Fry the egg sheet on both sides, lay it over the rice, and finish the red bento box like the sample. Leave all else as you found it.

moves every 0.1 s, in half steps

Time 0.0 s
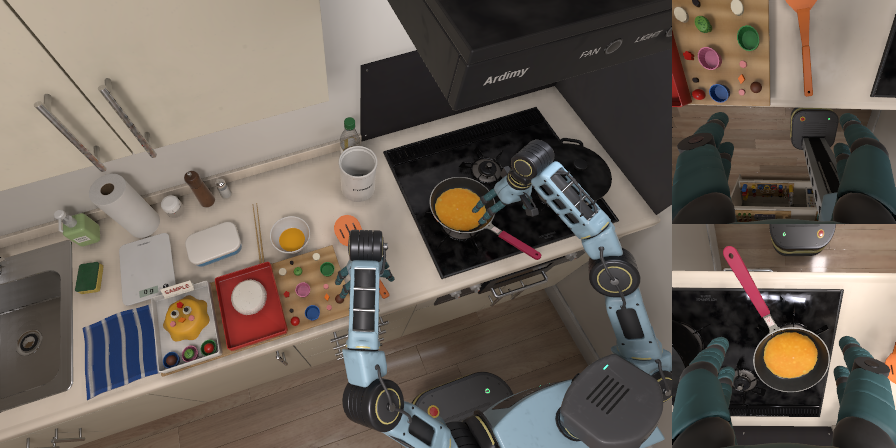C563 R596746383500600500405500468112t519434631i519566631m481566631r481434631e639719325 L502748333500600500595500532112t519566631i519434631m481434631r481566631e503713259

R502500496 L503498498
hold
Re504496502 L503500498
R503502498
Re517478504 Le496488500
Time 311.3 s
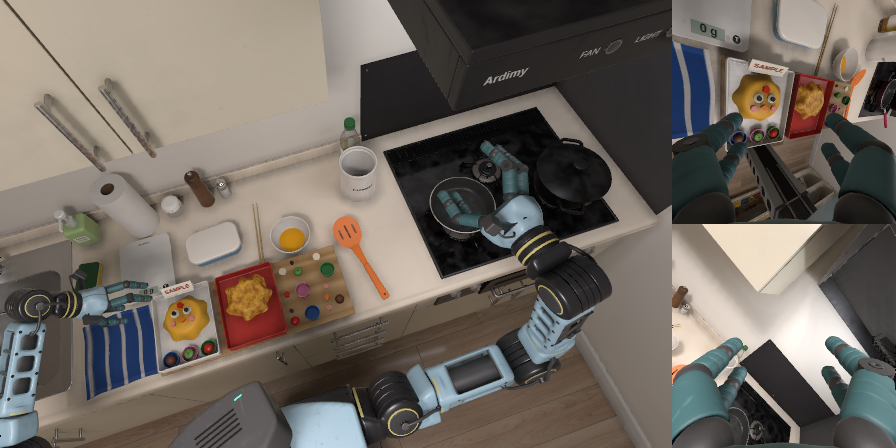C563 R541643341454515588549422539086t518449631i519551631m481551631r481449631e579709280 L356740318547585524575447539086t519551631i519449631m481449631r481551631e333715231

R394600511478450438500
R398600509481448439500
R398602506482446440500
R400604505482446443500e484482528
R401604502483446445500e482476532
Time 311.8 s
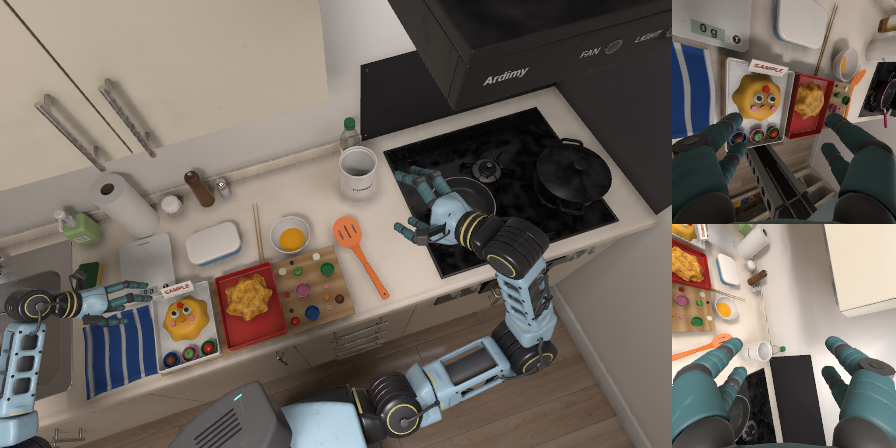C563 R518666343440550562493419558086t518449631i519551631m481551631r481449631e576706285 L356740318547585524575447539086t519551631i519449631m481449631r481551631e333715231

R404604500484444447500
R406606496482442448500
R410610494483440449500
R412612491483440449500
R414616487482440452500
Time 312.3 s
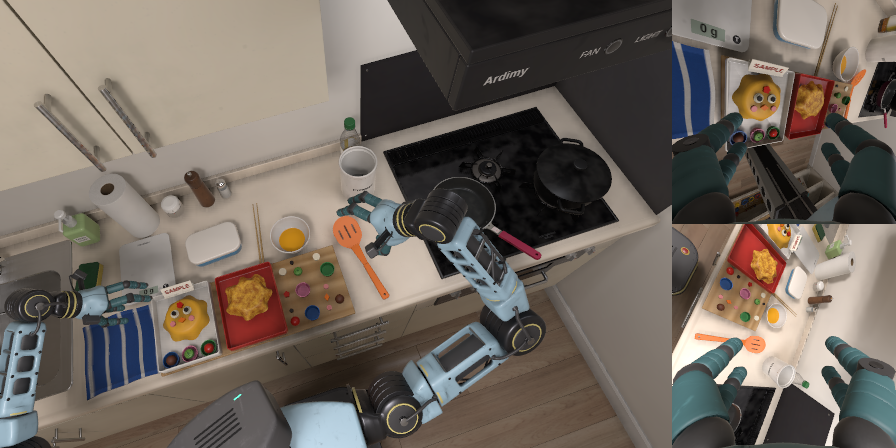C563 R498690342446579529439440552086t518449631i519551631m481551631r481449631e571701295 L356740318547585524575447539086t519551631i519449631m481449631r481551631e333715231

R416618486483438454500
R419620482482438455500e443484563
R421622478483436457500e435484563
R425624473484436458500e428492566
R427628469482436459500e420504568
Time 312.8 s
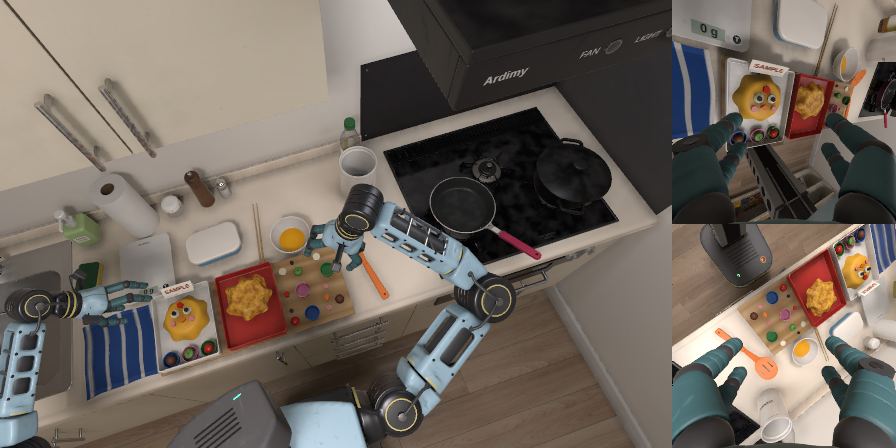C563 R481717338471596497406473520086t518449631i519551631m481551631r481449631e558698308 L356740318547585524575447539086t519551631i519449631m481449631r481551631e333715231

R430628466483436461500e410510567
R436628464485438464500e404512561
R447608467489446471500
R460584473494458478500
R477548481497474488500
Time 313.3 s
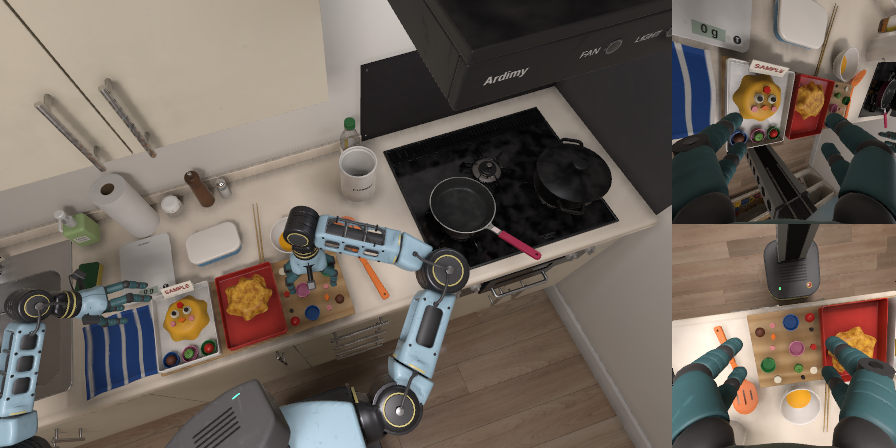C563 R468743331502598480402498479086t518449631i519551631m481551631r481449631e540700321 L356740318547585524575447539086t519551631i519449631m481449631r481551631e333715231

hold
hold
R503500498
hold
hold
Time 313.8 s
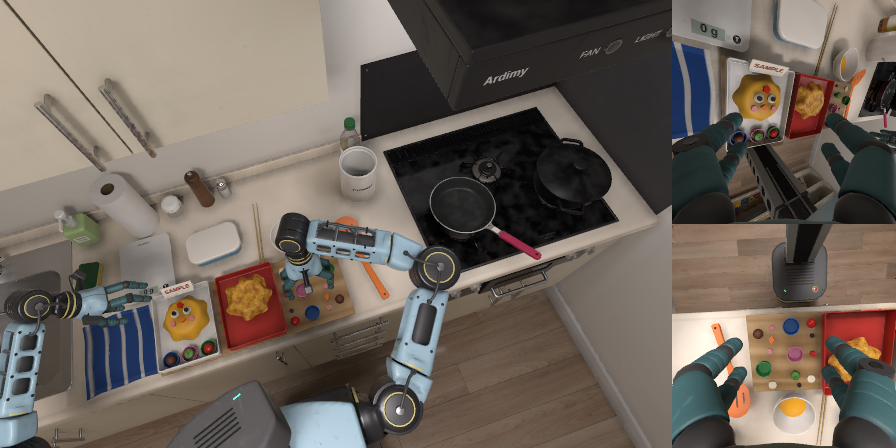C563 R466745330506598480404500474086t518449631i519551631m481551631r481449631e537701322 L356740318547585524575447539086t519551631i519449631m481449631r481551631e333715231

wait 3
R504498502
hold
hold
R502500499
R502500499
hold
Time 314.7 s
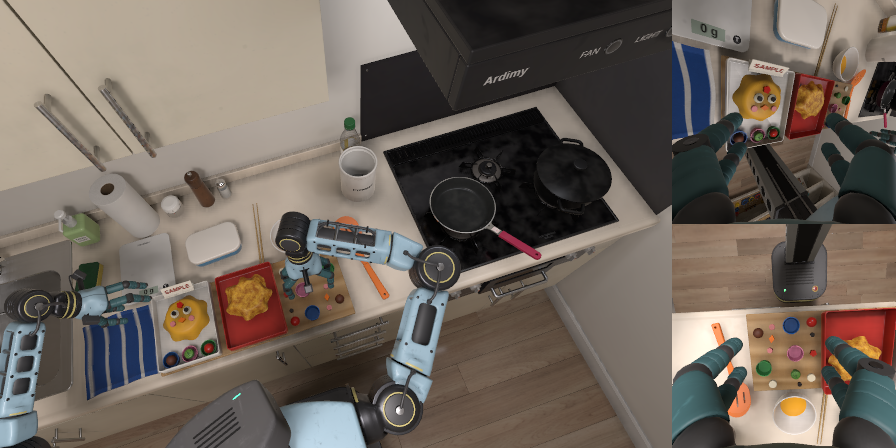C563 R466745330505598480404500474086t518449631i519551631m481551631r481449631e537701322 L356740318547585524575447539086t519551631i519449631m481449631r481551631e333715231

R503500498500498500500t500507501i500495500m500495500r500505500
R505496492496486498500t500513501i500489500m500489500r500511500
R508492486493470497500t500512500i500489500m500489500r500511500
R511494477489448493500t500511500i500489500m500489500r500511500
R514502470485432491500t500511500i500489500m500489500r500511500e477486505
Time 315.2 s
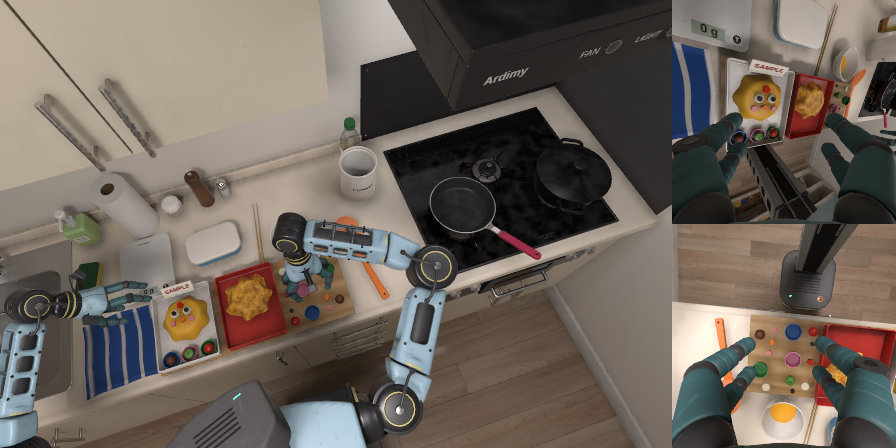C563 R468745328512597478411501455058t518464631i519539631m481539631r481461631e536701322 L356740318547585524575447539086t519551631i519449631m481449631r481551631e333715231

R515526467485430491500t500512500i500488500m500488500r500512500e475490506
R516548472486438492500t500512500i500488500m500488500r500512500e477492505
R512568481491458494500t500513500i500488500m500488500r500512500e484502505
R508576490t500506500i500487500m500487500r500513500e491512505
R505580497t500506500i500489500m500489500r500511500e494520506
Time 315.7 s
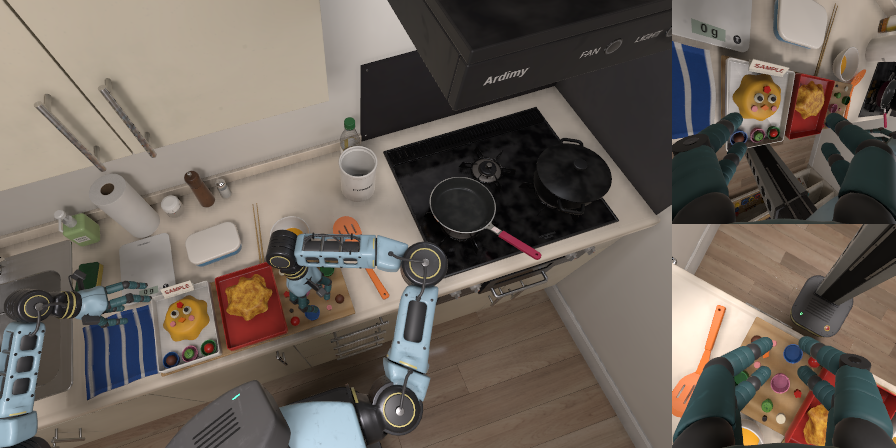C563 R470757324525594477432500427024t518481632i519521632m481521632r481479632e532700323 L356740318547585524575447539086t519551631i519449631m481449631r481551631e333715231

R503580498i500494500m500494500r500506500
R503580498t500503499i500497499m500497499r500503499
R502580496i500498500m500498500r500502500
R502580499t500501500m500498500
R502578499i500499500r500501500
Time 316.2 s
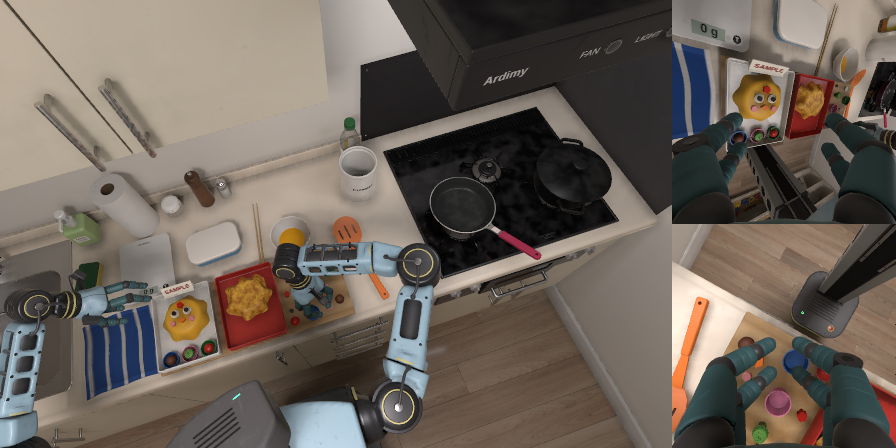C563 R470774324526594477432500427015t518484631i519516631m481516631r481484631e531708325 L356740318547585524575447539086t519551631i519449631m481449631r481551631e333715231

R502568499
R503552498
R503530498
R502514499
hold
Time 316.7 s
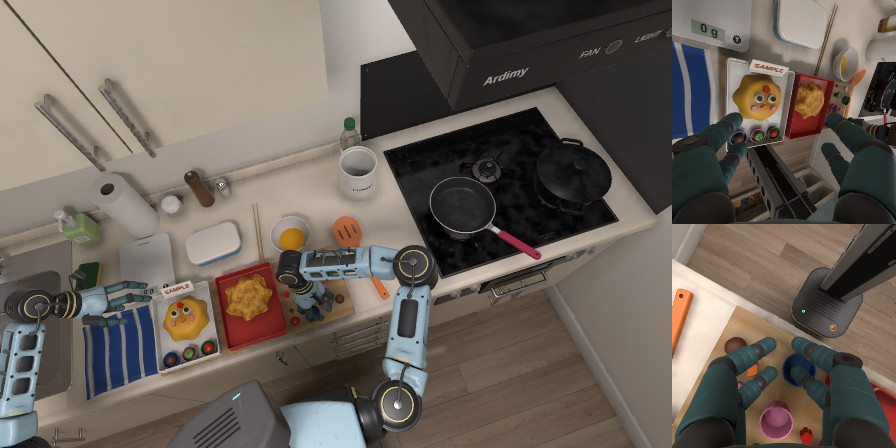C563 R470783324525594477432500427015t518485631i519516631m481515631r481484631e530712326 L356740318547585524575447539086t519551631i519449631m481449631r481551631e333715231

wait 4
R502504499
R501508502e494500501
R501518502e494500501
R503522501
R502522499
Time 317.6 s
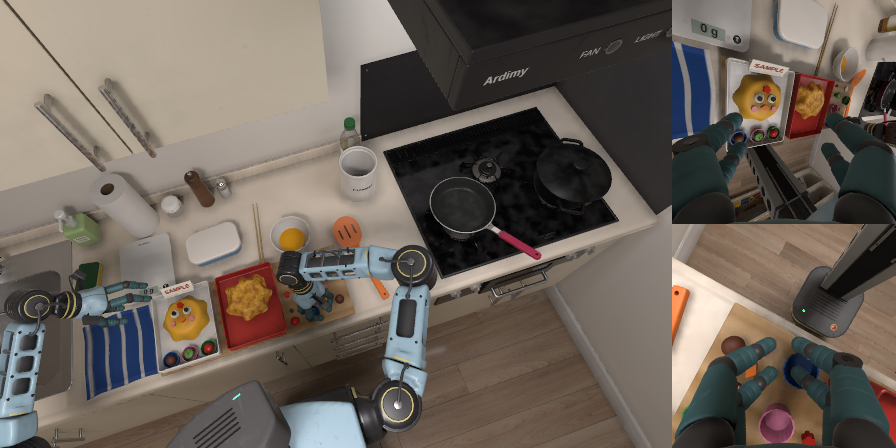C563 R470786324525594477432500427015t518485631i519516631m481515631r481484631e529713326 L356740318547585524575447539086t519551631i519449631m481449631r481551631e333715231

R502518499
hold
R502504499
hold
hold
Rt500506500i500495500m500494500r500505500
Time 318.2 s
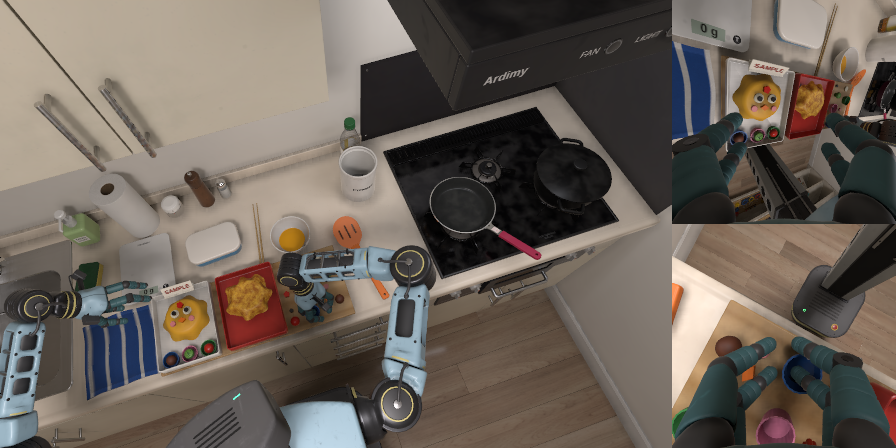C563 R470788324525594477432500427014t518485631i519515631m481515631r481485631e528714326 L356740318547585524575447539086t519551631i519449631m481449631r481551631e333715231

hold
Rt500506500i500495500m500494500r500505500
Rt500506500i500495500m500494500r500505500
Rt500506500i500495500m500494500r500505500
Ri500495500r500505500
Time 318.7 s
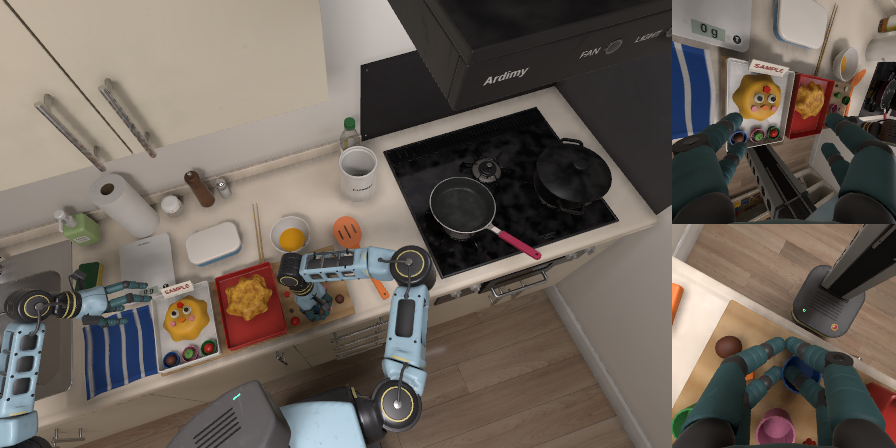C563 R470788324525594477432500427000t518494632i519508632m481507632r481491632e528714326 L356740318547585524575447539086t519551631i519449631m481449631r481551631e333715231

R503496498t500502499i500497499m500497499r500503499
R503492498t500503498i500495497m500494497r500505497
R503478498r500505497
R502460499
R502458499
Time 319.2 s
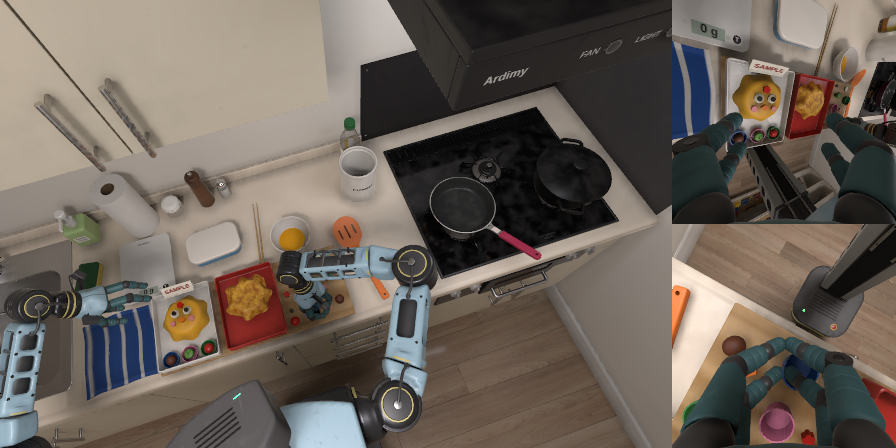C563 R470784324525594477432500427000t518495631i519508631m481506631r481492631e529712326 L356740318547585524575447539086t519551631i519449631m481449631r481551631e333715231

R503470498
hold
R502496499
R502500499
Ri500496498
hold
R503496498t500502498
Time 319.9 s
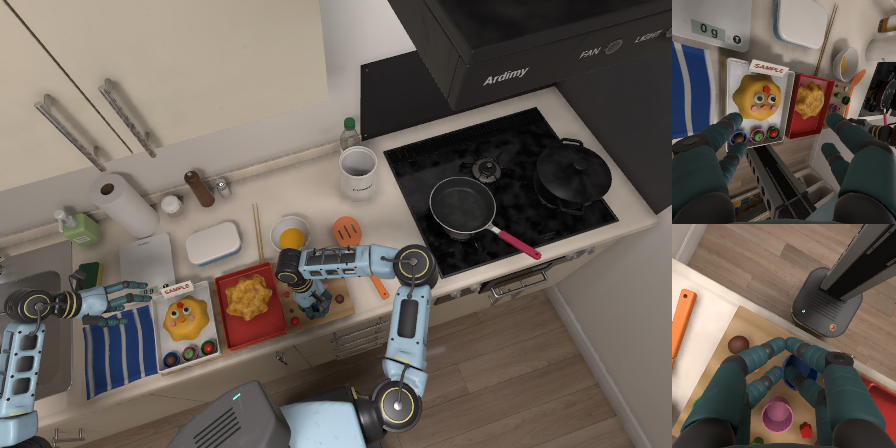C563 R470781324525594477432500427000t518495631i519508631m481506631r481492631e530711325 L356740318547585524575447539086t519551631i519449631m481449631r481551631e333715231

R502480499
R496462498500498500500t500502499
R466454490500484500500
R433456482500470500500e425480511
R399472477500456500500i500497499e390482511
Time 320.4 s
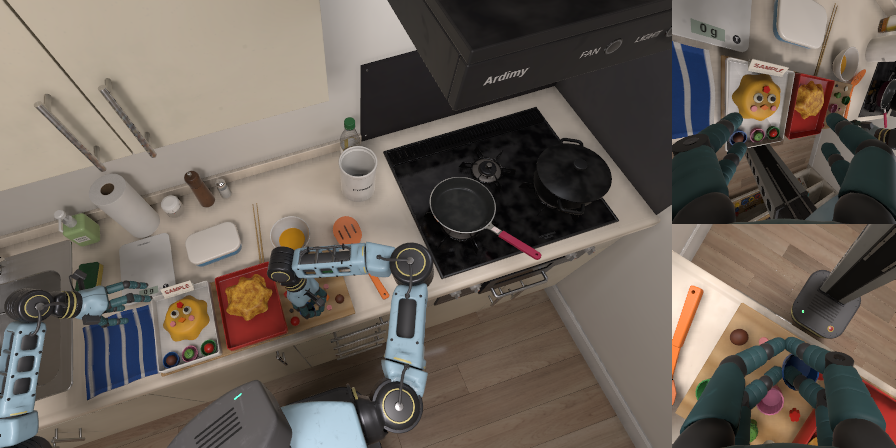C563 R465775323527594479438500422000t518495631i519508630m481506631r481492631e525708326 L356740318547585524575447539086t519551631i519449631m481449631r481551631e333715231

R383486473500448500500
R376496470498444501500t500502499
R375498469499444503500
R375500469501444502500
R375500469501444502500e366506458
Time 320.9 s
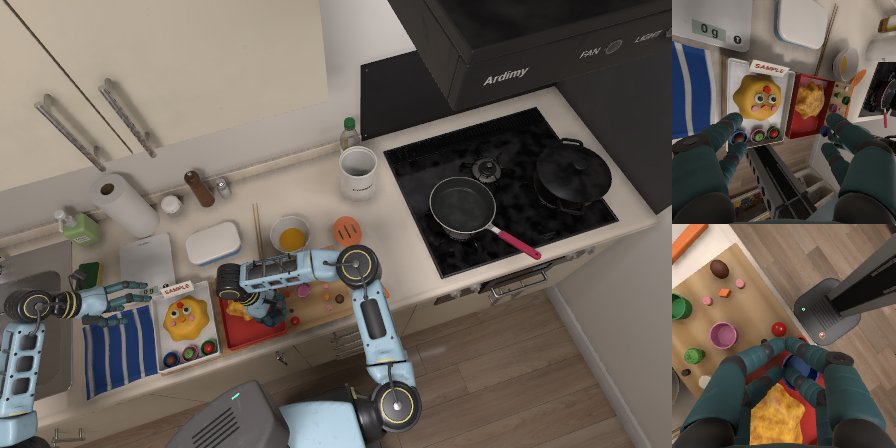C563 R438773318534594491473500404000t518495630i519508630m481506631r481492631e496709325 L356740318547585524575447539086t519551631i519449631m481449631r481551631e333715231

R378504469501444502500e369508447
R383508471501446502500e380508438
R405530476501456502500
R433552482502468503500
R464566491502482503500
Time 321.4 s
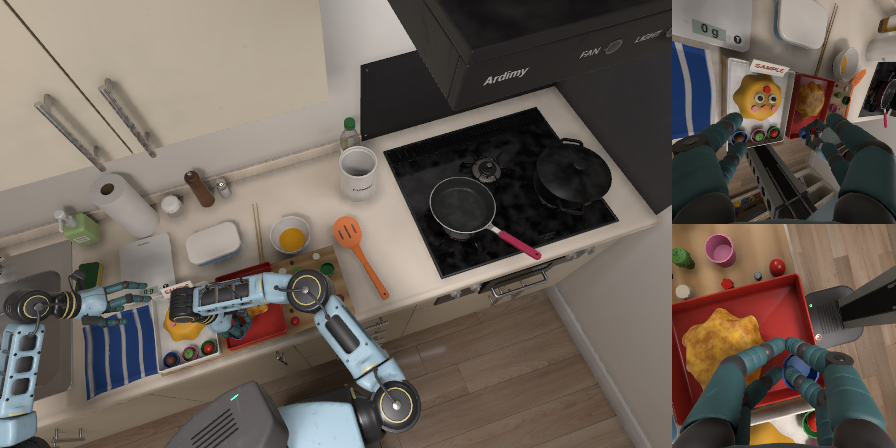C563 R416776313536593502507499400000t518495630i519508630m481506631r481492631e472712313 L355740317547585524575447539086t519551631i519449631m481449631r481551631e333715231

R486566497
R500550500
R503532501
hold
hold
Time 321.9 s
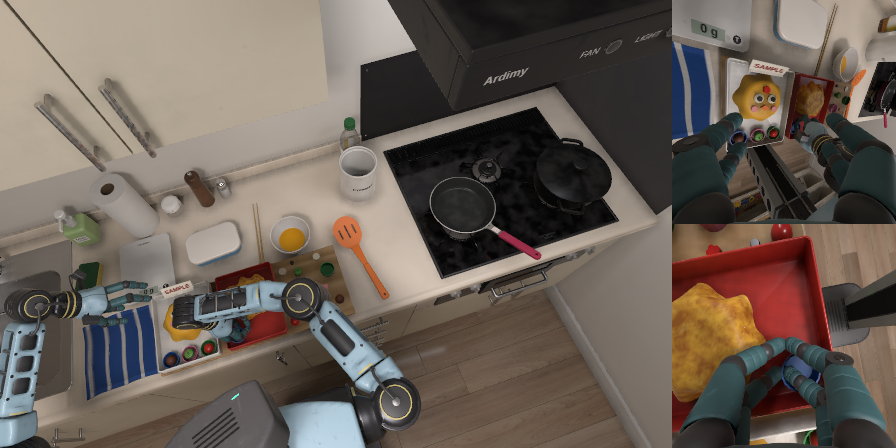C563 R413787312534594505512500401000t518495630i519508630m481506631r481491631e469718311 L356740318547585524575447539086t519551631i519449631m481449631r481551631e333715231

hold
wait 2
Rt500501499i500498499m500497498r500504498
Rt500496500i500502500m500501499r500500499
Rt500492501i500506501m500506500r500496500
Rt500492501i500507501m500507500r500495500
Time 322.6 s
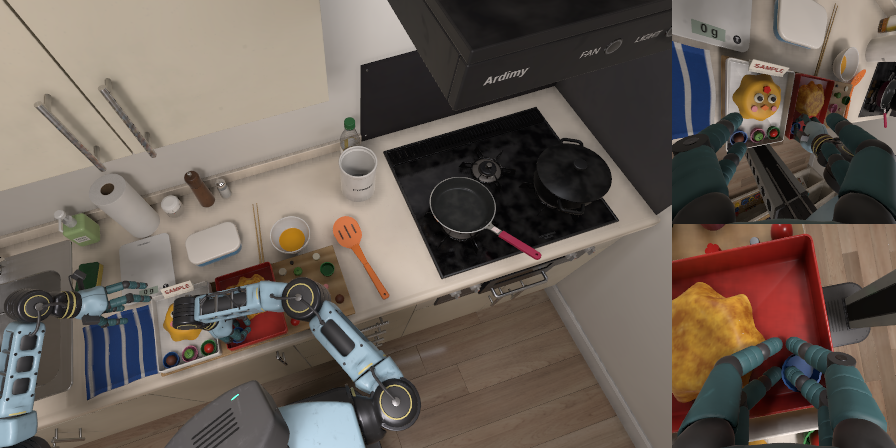C563 R413787312534594505512500401006t518489631i519511631m481509631r481489631e469718311 L356740318547585524575447539086t519551631i519449631m481449631r481551631e333715231

Rm500507500r500495500
Ri500502500m500504500
Rr500499500
hold
R503494498
R503484498
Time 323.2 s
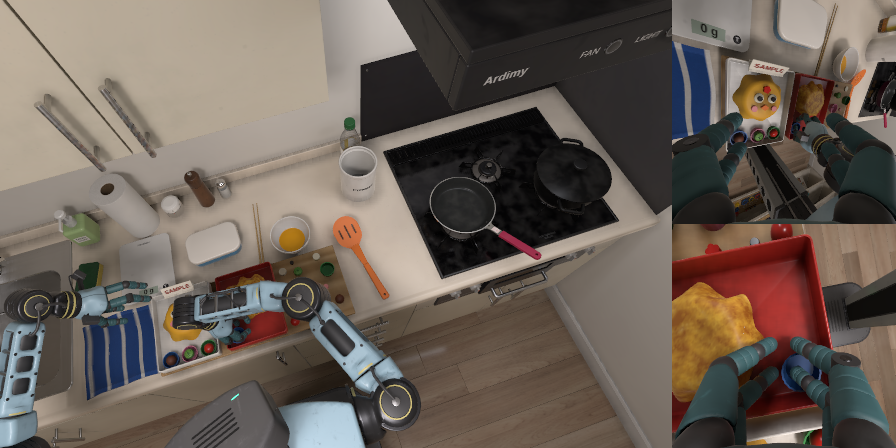C563 R413787312534594505512500401012t518486631i519514631m481515631r481486631e469717311 L356740318547585524575447539086t519551631i519449631m481449631r481551631e333715231

R503468498
R503454498
R520450509500504500500
R548456529498514501500e543470532
R584470552500524500500e573474549
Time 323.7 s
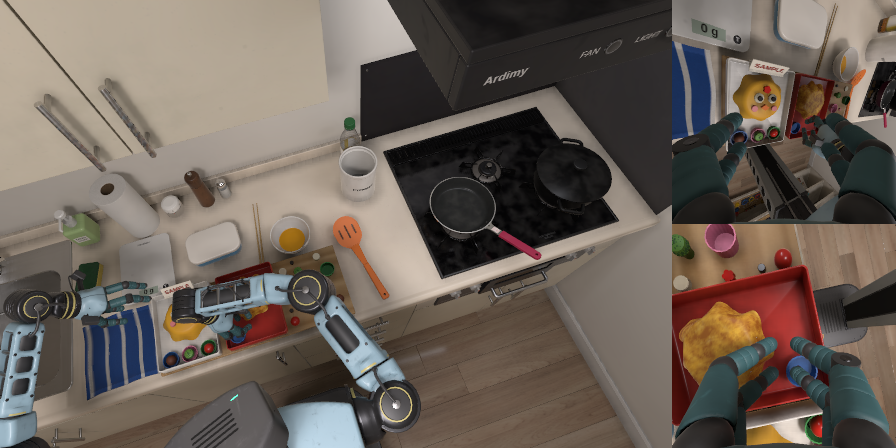C563 R417778315534594503508500400012t518486631i519514631m481515631r481486631e473713314 L355740317547585524575447539086t519551631i519449631m481449631r481551631e333715231

R607484568500532500500e600480556
R620494574499536498500e607486552
R623498575499538498500
R623498575499538498500
R621500576499538498500
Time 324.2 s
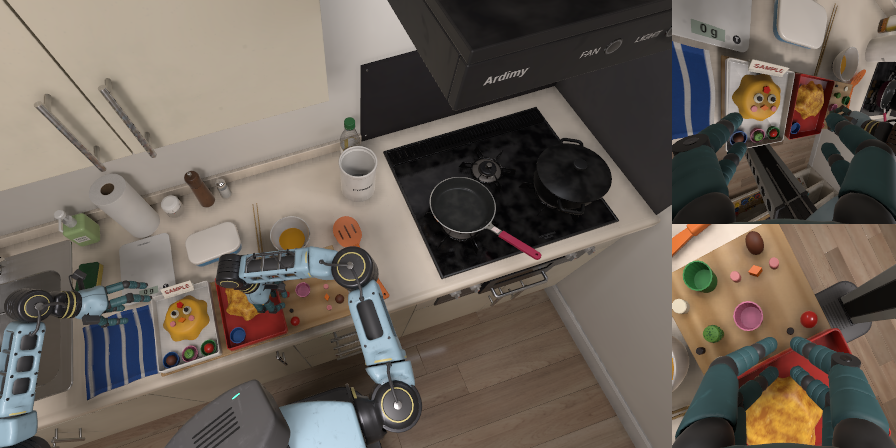C563 R442777331533594494482500402012t518486631i519514631m481515631r481486631e496709325 L356740318547585524575447539086t519551631i519449631m481449631r481551631e333715231

R620504574499538498500
R614512571499536498500e594500508
R590524555500528500500
R555536532
R523536511502506499500
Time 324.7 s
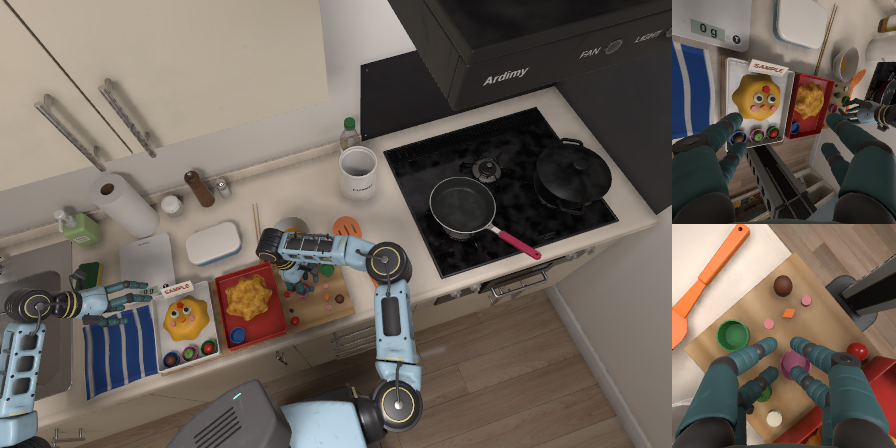C563 R461781343531594486462499408012t518486631i519514631m481515631r481486631e515710327 L356740318547585524575447539086t519551631i519449631m481449631r481551631e333715231

hold
hold
hold
hold
hold
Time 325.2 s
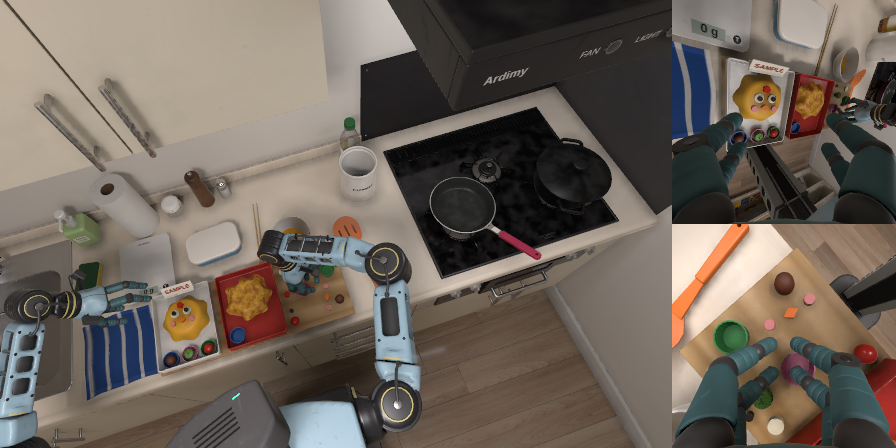C563 R461783343532594487461500408012t518486631i519514631m481515631r481486631e515712327 L356740318547585524575447539086t519551631i519449631m481449631r481551631e333715231

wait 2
R503504498
R504510500
R504518500
R504522502
R503522501
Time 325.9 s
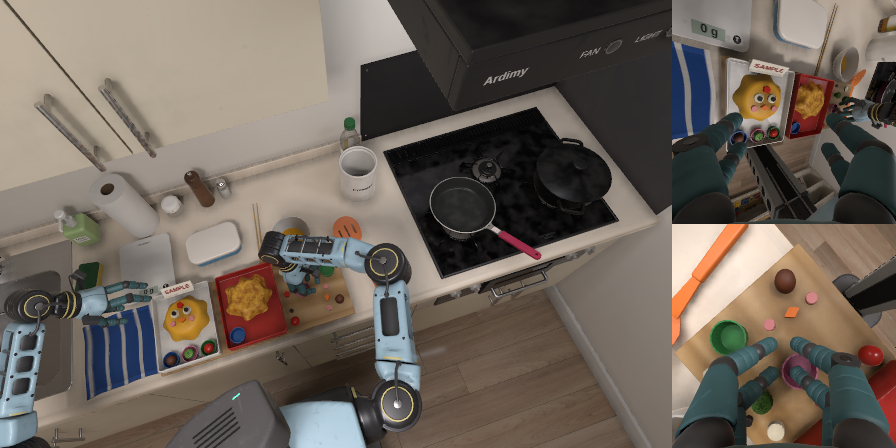C563 R462786343532594487461500408012t518486631i519514631m481515631r481486631e515713327 L356740318547585524575447539086t519551631i519449631m481449631r481551631e333715231

R503518501
R503512498
hold
hold
hold
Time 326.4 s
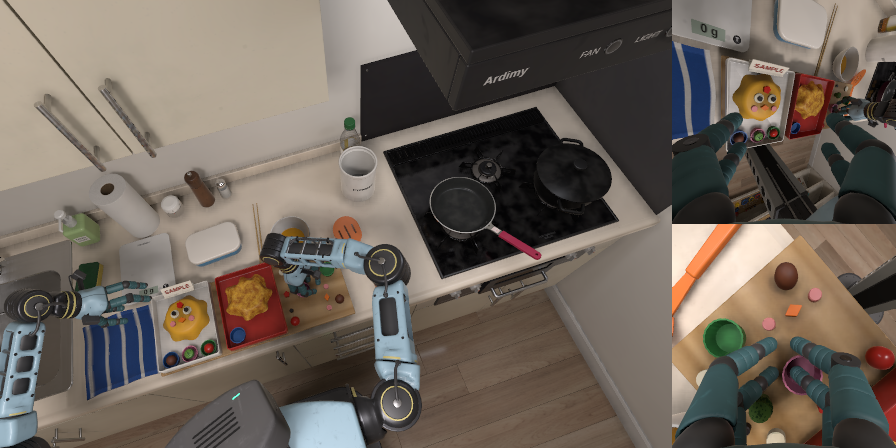C563 R462788344532594487461500408012t518486631i519514631m481515631r481486631e514715328 L356740318547585524575447539086t519551631i519449631m481449631r481551631e333715231

R502498499t500506500i500495500m500495500r500504500
hold
Rt500506500i500495500m500495500r500504500
Rt500506500i500495500m500495500r500504500
Ri500495500m500495500r500504500
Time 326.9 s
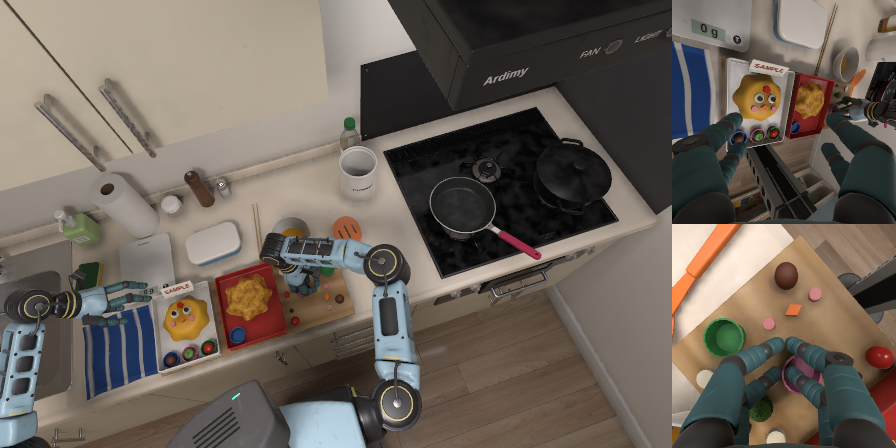C563 R462788344532594487461500408000t518494632i519508631m481508631r481491631e514714328 L356740318547585524575447539086t519551631i519449631m481449631r481551631e333715231

R502494499i500495500m500495500r500504500
R502486499t500502499i500498499m500498499r500501500
R503468498t500505498i500494497m500495498r500504498
R503454498m500495497
R503462498t500505498i500493497m500494498r500505498
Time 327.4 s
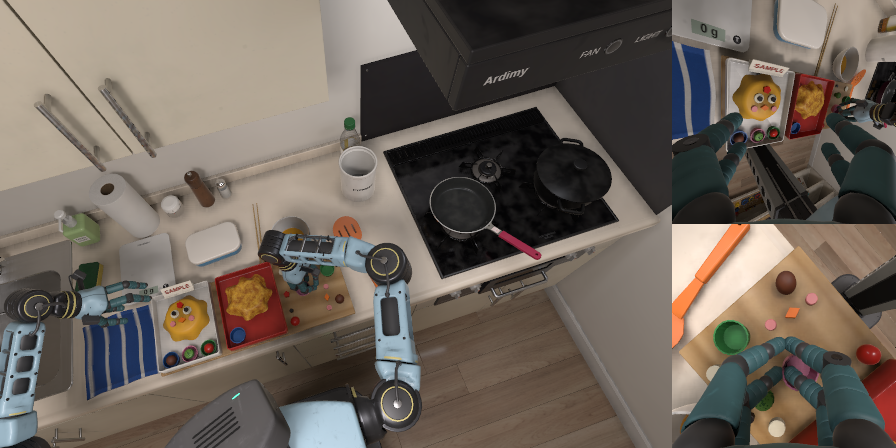C563 R462783344531594487461500408000t518495631i519507632m481507631r481492631e515713327 L356740318547585524575447539086t519551631i519449631m481449631r481551631e333715231

hold
Rm500495498
hold
Ri500494497
R502496499t500504498
R501478497
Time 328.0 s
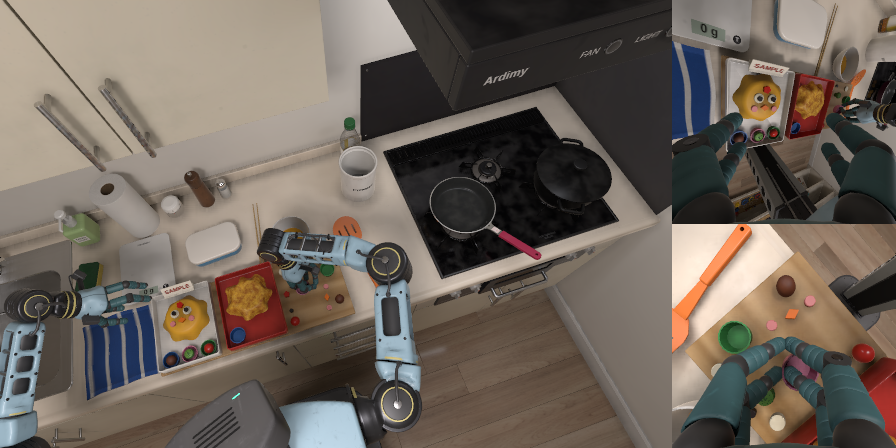C563 R462781344532594487461500408000t518495631i519507631m481506631r481492631e515712327 L356740318547585524575447539086t519551631i519449631m481449631r481551631e333715231

R494460490i500495498
R466458464t500503498e471478499
R436468438e447482497
R411482416
R401492408
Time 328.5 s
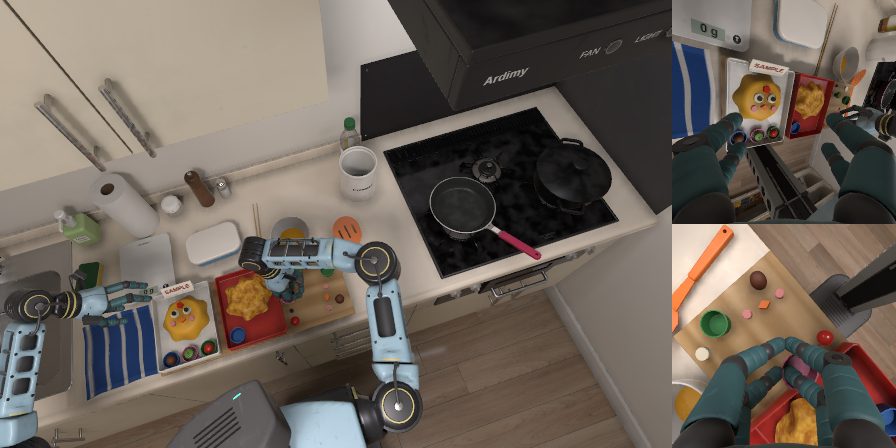C563 R450775333532594487461501408000t518495631i519508631m481506631r481492631e509708327 L356740318547585524575447539086t519551631i519449631m481449631r481551631e333715231

R398498406
R400502406t500503499e403510480
R411518416e410512475
R426536428t500502499i500496498
R453556454
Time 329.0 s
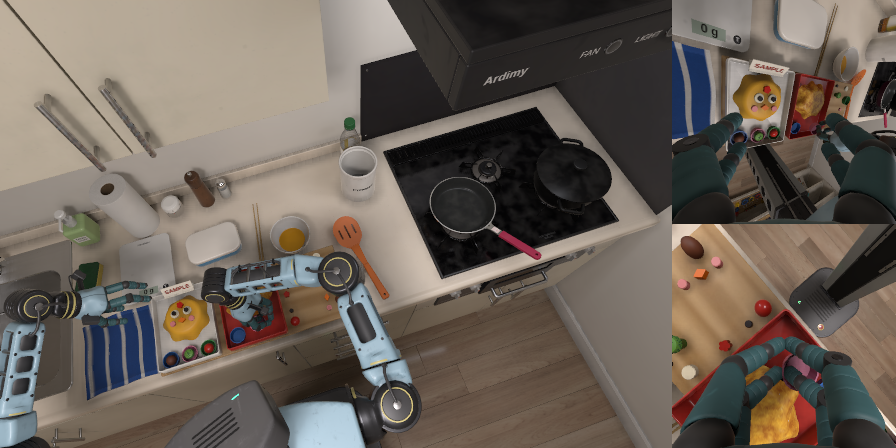C563 R430778315532594487462501408000t518495631i519507631m481506631r481492631e489710323 L356740318547585524575447539086t519551631i519449631m481449631r481551631e333715231

R479564478
R496554493i500496498
R503534498
R503516498
hold
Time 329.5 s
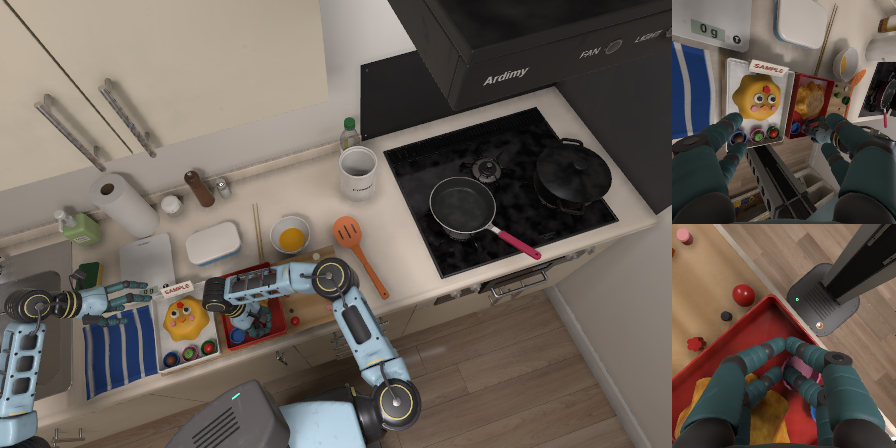C563 R428787314532594487461500408000t518495631i519507631m481506631r481492631e485716321 L356740318547585524575447539086t519551631i519449631m481449631r481551631e333715231

hold
hold
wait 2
Rt500499500i500500499m500498499r500503499
Rt500493500i500506500m500504500r500498500
Rt500489500i500509500m500507500r500495500
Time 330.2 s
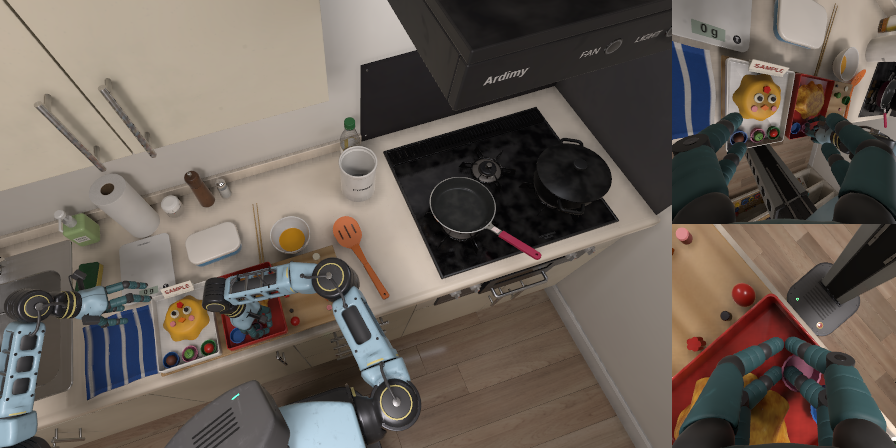C563 R428787314531594487461500408004t518490631i519510631m481508631r481491631e485716321 L356740318547585524575447539086t519551631i519449631m481449631r481551631e333715231

Rm500507500r500494500
Rt500496500i500504500
R504498500r500498500
R504488500
R502476499i500499500
